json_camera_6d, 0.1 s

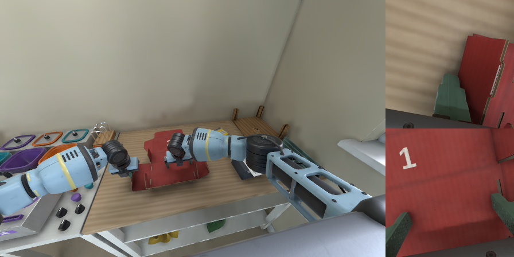R -73 191 693, -5 62 79, 98 -13 16, 110. L -304 229 637, -4 68 73, 98 -12 17, 0. Base. Camera 1450, 0 -79 -61
{"right": {"position": [-0.073, 0.191, 0.693], "rotation": [-0.199, -0.777, 0.597, 0.979, -0.125, 0.163], "gripper": 0.110}, "left": {"position": [-0.304, 0.229, 0.637], "rotation": [-0.202, -0.723, 0.660, 0.979, -0.120, 0.167], "gripper": 0.000}, "base": [0.000, 0.000, 0.000]}

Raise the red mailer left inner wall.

{"right": {"position": [-0.072, 0.206, 0.704], "rotation": [-0.200, -0.770, 0.606, 0.979, -0.125, 0.163], "gripper": 0.110}, "left": {"position": [-0.296, 0.212, 0.629], "rotation": [-0.203, -0.722, 0.661, 0.979, -0.126, 0.163], "gripper": 0.000}, "base": [0.000, 0.000, 0.001]}
